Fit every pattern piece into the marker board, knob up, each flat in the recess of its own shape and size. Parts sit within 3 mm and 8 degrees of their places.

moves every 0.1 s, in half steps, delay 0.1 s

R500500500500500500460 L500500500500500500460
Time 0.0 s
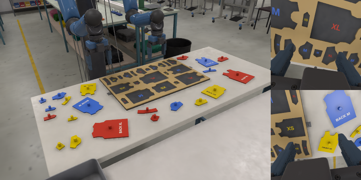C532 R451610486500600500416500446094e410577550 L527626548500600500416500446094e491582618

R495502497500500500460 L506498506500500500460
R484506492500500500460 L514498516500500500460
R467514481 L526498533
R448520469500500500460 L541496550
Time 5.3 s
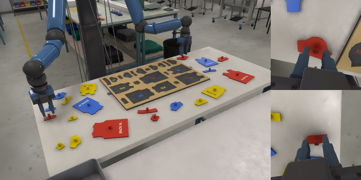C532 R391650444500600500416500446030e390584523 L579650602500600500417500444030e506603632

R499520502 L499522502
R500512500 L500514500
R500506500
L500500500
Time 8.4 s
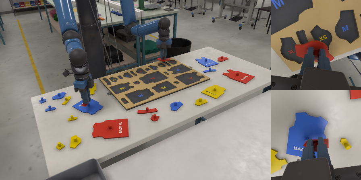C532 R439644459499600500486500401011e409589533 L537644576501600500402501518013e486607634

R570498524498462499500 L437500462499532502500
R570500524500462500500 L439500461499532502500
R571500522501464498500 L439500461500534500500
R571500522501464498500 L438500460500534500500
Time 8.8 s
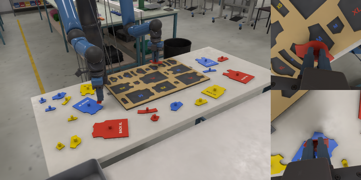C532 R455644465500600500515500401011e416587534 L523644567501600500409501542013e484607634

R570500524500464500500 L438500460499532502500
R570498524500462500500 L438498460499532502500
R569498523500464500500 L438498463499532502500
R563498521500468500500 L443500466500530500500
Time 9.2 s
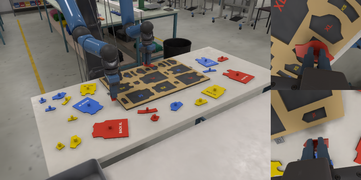C532 R470644470499600500543500409011e424584535 L510644559500600500423500564013e483607631

R555502518501470498500 L451502469500526500500
R539506513501478498500 L465506477499518502500
R525514509500488500500 L478514486499512502500
R512524503 L490524494
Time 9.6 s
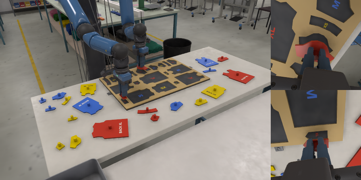C532 R480646473500600500557501418011e430580534 L501646553500600500433500575013e483606629

R502530501 L498530499
R499520502 L499520502500500500500
hold
L500498500
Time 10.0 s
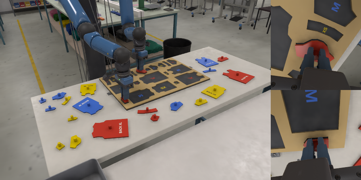C532 R480650473500600500557500418011e430580534 L501650553500600500434500575013e482607630

hold
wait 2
R498502499
R498506499
R498508499
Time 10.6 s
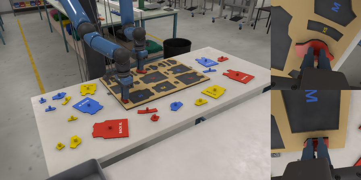C532 R480651473500600500557500418011e430580534 L501650553500600500434500575013e482607630

R500510500
R500508500
R500506500500500500519
hold
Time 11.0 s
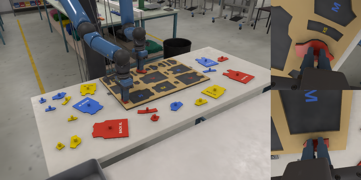C532 R480653473499600500557501418011e430579533 L501650553500600500434500575013e482607630

hold
hold
R500496500
R500482500 L500500500501500498500
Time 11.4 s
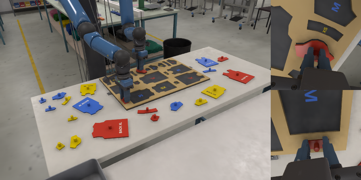C532 R480652473500600500557501418030e430579533 L501650553500600500434500575013e482607630

R498466499 L500498500502500497500
R489458495 L499496502503502495500
R476462489 L499496502506502494500
R455478478 L498496499507502493500
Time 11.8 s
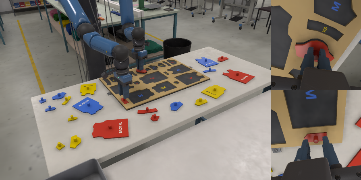C532 R477644471500600500557500418030e428581534 L501650553503600503435500576013e482606628

R435492468 L500498500505502492500
R422500459 L500498500504500493500
R417500456 L500498500505500496500
R414500457
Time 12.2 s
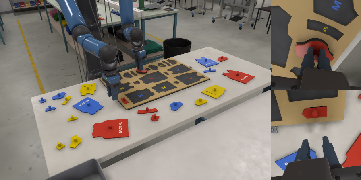C532 R461643463500600500557500418030e420583531 L501649553508599507435500576013e482606626

R414500457
R414498457
R413498454
R415500455
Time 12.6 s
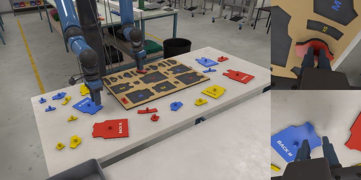C532 R442643453500600500557501418030e412583527 L501649553508599507435500576013e482606626

R414500457
R419498460
R430500465
R450514475
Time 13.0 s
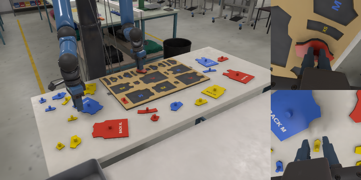C532 R424644444500600501557500418030e405580521 L501649553508599507435500576013e482606626

R469524485
R487516491
hold
hold
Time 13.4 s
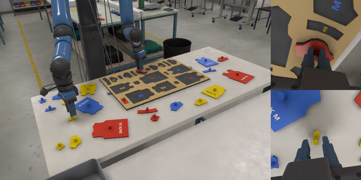C532 R420647441500600500557501418030e403578519 L501649553508599507435500576013e482606626

R501500503
R501502503 L499500502
R501512503 L497504501
R502522501 L498506499
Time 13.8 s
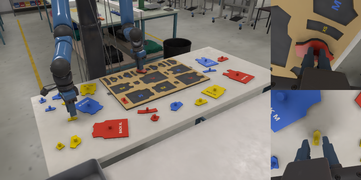C532 R420648442500600500557501418030e403578519 L501650553508599507435500576013e482606626

R502526501 L500510500
R502524501 L500512500
R500516500 L500510500
R500508500 L499506502
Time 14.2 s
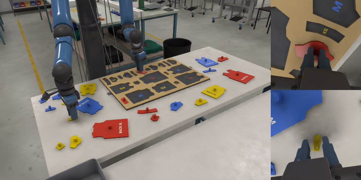C532 R420654442499600500557501418030e403577518 L501652553508599507435500576013e482606627

R500504500
hold
hold
R500500500498500499470 L500502500500500500518
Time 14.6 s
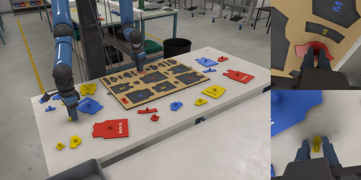C532 R420654442500600500557501418030e404577518 L501652553508599507435500576013e482606627

hold
hold
R500498500
hold
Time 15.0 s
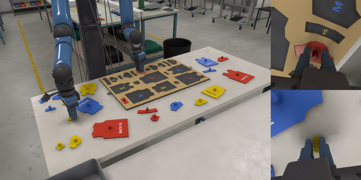C532 R420654442500600500557500418011e403577518 L501653553508599507435500576031e482606627

hold
R500494500 L500496500
R500476500 L500482500
R499456502 L500468500
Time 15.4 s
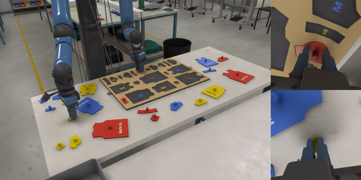C532 R420652442500600500557500418010e403578519 L501651553508599507435500576031e482606627

R499452502 L502462501
R499460502 L502462501
R500476500 L500476500
hold
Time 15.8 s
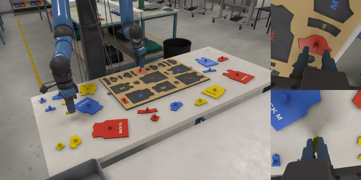C532 R420644442500600500557500418010e403580520 L501644553508599507435500576031e482606625

hold
hold
hold
B503501503
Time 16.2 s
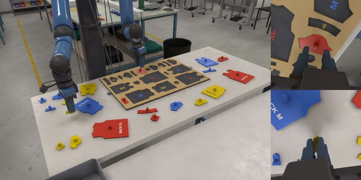C532 R420644442500600500557500418010e403579520 L501644553508599507435500576031e482606625

B508502507
B514503512
B519504516
L504502498 B524505521
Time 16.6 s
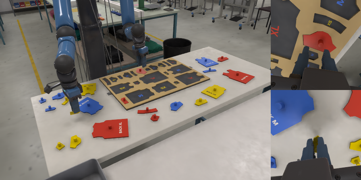C532 R430643438500600499560499420010e410579516 L507644552508599507433500574031e486606623

B527506524
B530507526
B531508527
B532508529
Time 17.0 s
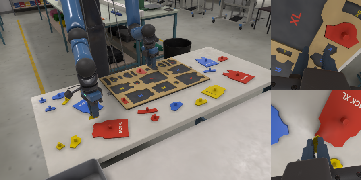C532 R455644430500600500566500425010e429579506 L523644550508599508427500568031e497606619

B531508529
B530507527
B528507525
R499498501 B525506522
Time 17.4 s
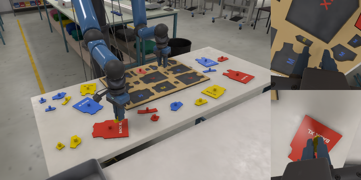C532 R483644424500600500572500431010e450579497 L540644549507599509421500562031e507606616

B520505518
B515503514
B510502510
B505501505
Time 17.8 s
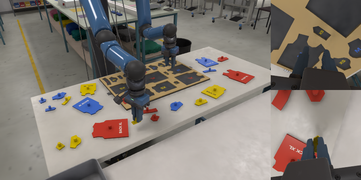C532 R498644422500600500575500434010e462579493 L549644549506599509419500558031e513606615

hold
hold
R502498514500504500500 L505498506
R510500529500510500500 L518500510
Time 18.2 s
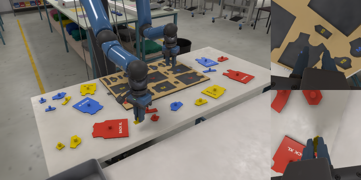C532 R498643423500600500575500433010e462580494 L549644550507599509419500558031e514606615

R520500550500520500500 L536500518499500501500
R528500570500528500500 L549500526
R533500587500532500500 L557500531497500503500
R535500596500534500500 L561500533
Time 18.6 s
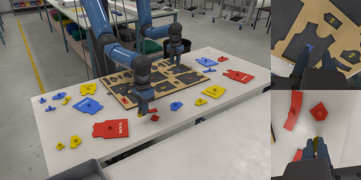C532 R504644437500600499560499420010e461589506 L559644555505600508419500558031e515606616

R537500597501536501500 L563498534497500500500
R535500596503538500500 L564498536497500500500
R535500596501538499500 L564500533499500501500
R537502597501536499500 L564500533499500501500
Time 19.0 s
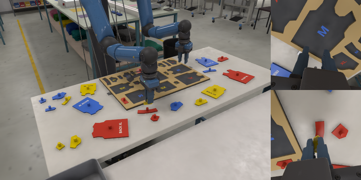C532 R512643459500600499535499406010e460597520 L574644563503600506419500558031e519605616

R535502596500536500500 L564498533
R535500596500538500500 L563500534497500500500
R535500596501538499500 L563500534
R535500596503538500500 L564498533499500501500
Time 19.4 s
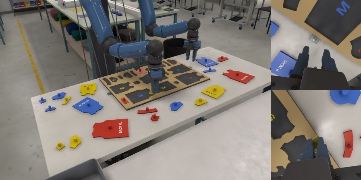C532 R520644481500600499508499400010e459601531 L588644570503600504419500558031e525604616

R538500596503536500500 L564498533497500503500
R538502596501536499500 L564500533
R535500596500538500500 L563500534499500501500
R535500596500538500500 L563498534499500501500
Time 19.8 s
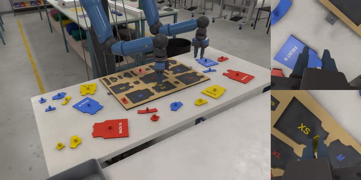C532 R528644502500600499479499402010e459603538 L602644578500600502419499558031e534602615

R535500596501536499500 L558498533
R535500596501536499500 L551502528497500500500
R535500596501538499500 L536514518
R537500594501538499500 L522524512
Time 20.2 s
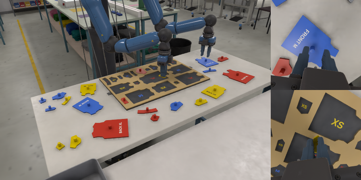C532 R536644524500600499453499412010e461603545 L613645584500600500419500558031e541599615

R534500589501534501500 L511518506
R529500577501530501500
R520506556501522499500
R513514534501514499500
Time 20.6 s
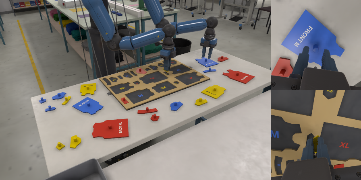C532 R543645540500600499434499425010e465602549 L615648584500600500419500558031e542599615

R507524516
R501530504
R499522499
hold
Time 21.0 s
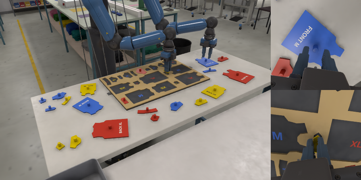C532 R543650542500600500432500426010e465602549 L615648584500600500419500558031e542599615

hold
R500498500
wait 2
R500502500 L500510500
R499506501 L499522499
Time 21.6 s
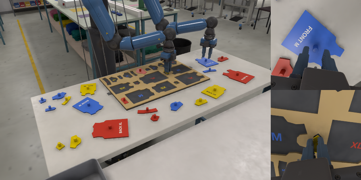C532 R543650542500600500432500426010e465602549 L615649584500600500419500558031e542599616

R499510501 L499526499
R499510501 L500524500
R499508499 L500518500
L500510500
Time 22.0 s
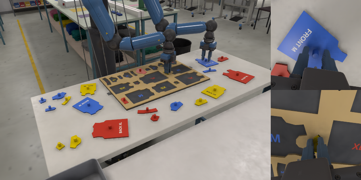C532 R543652542500600500432500426010e464602549 L615654584500600500419500558031e541599616

R500502500
hold
hold
R500500500500502500520 L500498500500500500469
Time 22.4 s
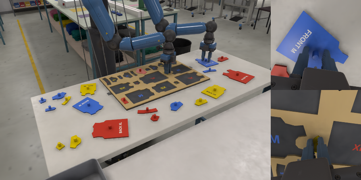C532 R543653542500600500432500426010e464602549 L615654584500600500419500558031e541599616

hold
hold
L500500500
hold
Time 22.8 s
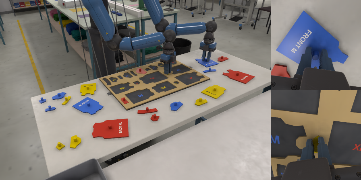C532 R543653542500600500432500427027e464602549 L615654584500600500419500558013e541599616

hold
R500496500 L500496500
R500480500 L499476501
R499464499 L499456501
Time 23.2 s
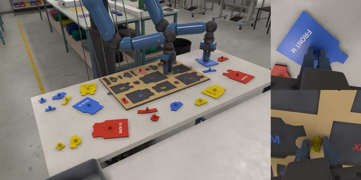C532 R543651542500600500432500427030e464602549 L615652584500600500419500558013e541599616

R490458490 L496452498500496500500
R479462478 L492458494500490500500
R464478459 L482474490500484500500
R452492441 L475490485500478500500
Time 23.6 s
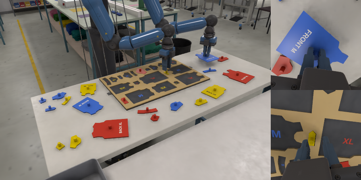C532 R539644537500600500432500427030e462603548 L613644583500600500415500552013e541599615

R441498429 L471500484500474500500
R434500422 L467500482500472500500
R432500419 L467498482500470500500
R433500420 L467498482499470501500
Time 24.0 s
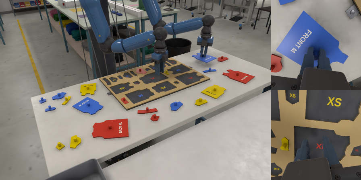C532 R525643520500600500432500427030e452605545 L606644579500600500406500533013e536601615

R435500419 L467500482499470501500
R435500419 L467500482501470501500
R435500419 L467500482501470501500
R433500417 L465500481500470500500
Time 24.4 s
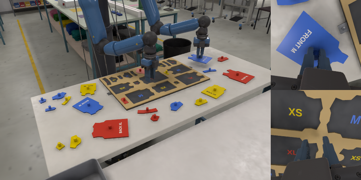C532 R511643502500600500432500427030e446606544 L599644575500600501400499510013e532602615

R433498417 L467498482500470500500
R433500420 L467498482500472500500
R435500419 L468498481500472500500
R435500419 L467500482500470500500
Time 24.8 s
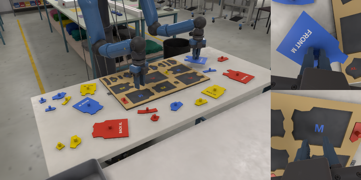C532 R496643484500600500432500427030e443606541 L591644571500600501401500487013e528604615

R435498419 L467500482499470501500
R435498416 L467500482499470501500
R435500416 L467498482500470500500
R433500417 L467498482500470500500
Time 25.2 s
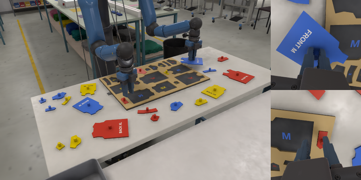C532 R481643466500600500432500427030e443605533 L584644567500600500407500464013e524605616

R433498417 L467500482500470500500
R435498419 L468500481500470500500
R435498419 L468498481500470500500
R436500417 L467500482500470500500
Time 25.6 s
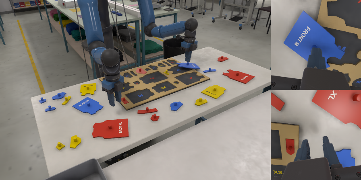C532 R466643448500600500432500427030e442602522 L577644562500600500417500444000e521605616

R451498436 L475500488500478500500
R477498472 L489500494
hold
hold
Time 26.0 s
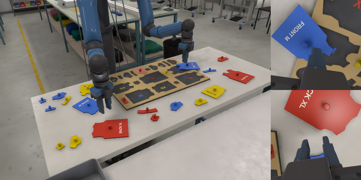C532 R459643440500600500432500427030e441600516 L573644561500600501423500436000e520605617

R501498501500500500500 L511482509500500500530
L521470513
L525490515
L522516515499500501500
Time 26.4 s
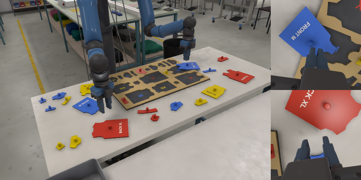C532 R459643440500600500432500427030e441600516 L577641563500600500423500436019e522605616

L514518509
hold
hold
hold
